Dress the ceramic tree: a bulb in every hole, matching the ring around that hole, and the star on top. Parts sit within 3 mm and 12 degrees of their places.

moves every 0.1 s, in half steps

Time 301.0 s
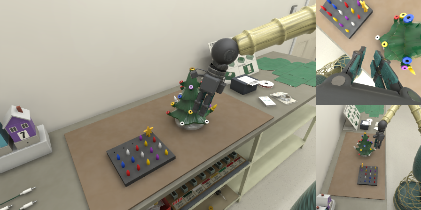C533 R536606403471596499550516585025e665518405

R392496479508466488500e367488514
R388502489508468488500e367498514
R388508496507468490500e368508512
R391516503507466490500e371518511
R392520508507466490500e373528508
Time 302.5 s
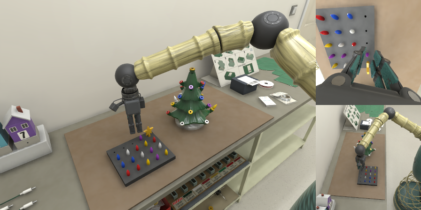C533 R469625403500600499477501597025e585537408

R500500500
hold
hold
R501504498
R502526501
R502548501
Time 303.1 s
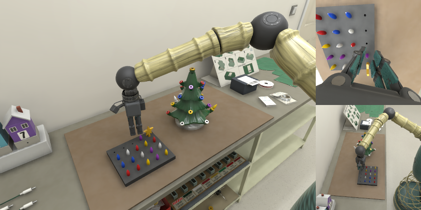C533 R470629403500600500477500597025e585538408

R500560500e491526511
R500556500e491528511
R500540500
R500520500
hold
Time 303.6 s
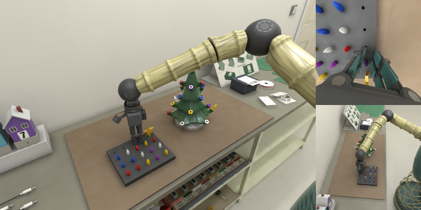C533 R469640403500600500477500597025e583543410

hold
R500500500500500500475
hold
hold
hold
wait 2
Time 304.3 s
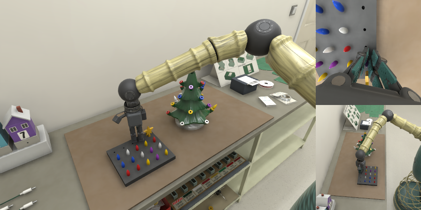C533 R469640403500600500477500597012e583543410

R500484500
R499466502
R500446512499502502500
R501438527496504502500e521488504
R504438548493506503500e527498513
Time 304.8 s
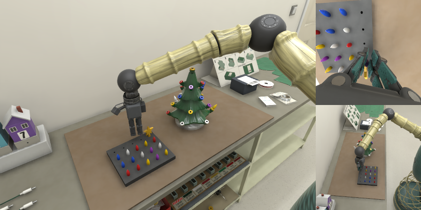C533 R469629406499600499478501598012e586540409

R508444565491510503500e530504517
R514448581490512505500e535510523
R523458589490512505500e539516525
R531466595490512505500e542520527
R539470594488512504500e542520527
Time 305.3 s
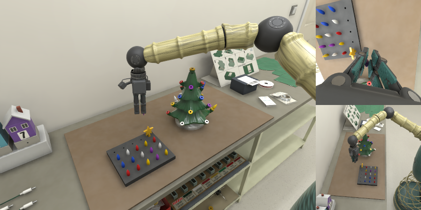C533 R475617427494599489488510599012e595543416

R545472592488512504500e545518527
R552476589488512504500e546518525
R559480586489514502500e547518523
R564480582489514502500e550518523
R570482576489512502500e552518522
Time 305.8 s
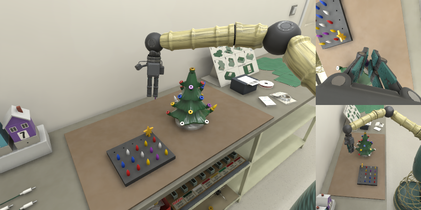C533 R489610451489597479500521598012e608548422

R573486574487512501500e555518519
R579494569486512503500e559518519
R584498562487512501500e562518519
R589502553487512501500e567520518
R592508546487510501500e571520515
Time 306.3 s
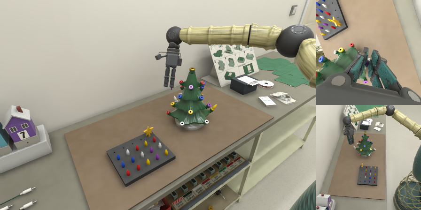C533 R511609469484594469510533594012e625553428

R592518534487510501500e578520513
R592526524486512500500e582524510
R590538509486512500500
R582546496486510500500
R564544489488508500500
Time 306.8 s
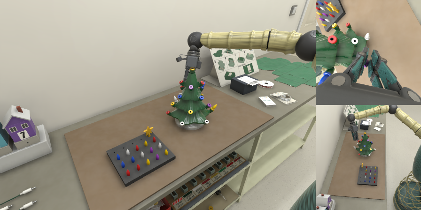C533 R536617474479589459519545587012e647559430

R546538487491508499500
R527526489493504500500
R514514490496502499500
R505506496
hold
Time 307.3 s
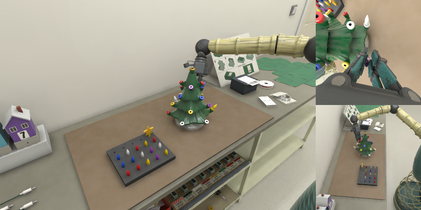C533 R543624471477586455522549584012e655562430

hold
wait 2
R501500498
R503504495
R504508493
R503508492
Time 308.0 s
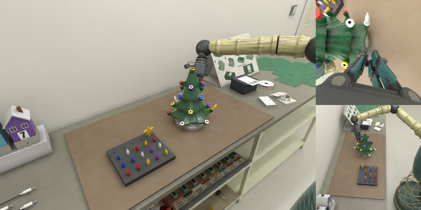C533 R544625471477587455522549584012e656562430

R500508493
R498508492
R497508493
R497508493
R497510493e503510502
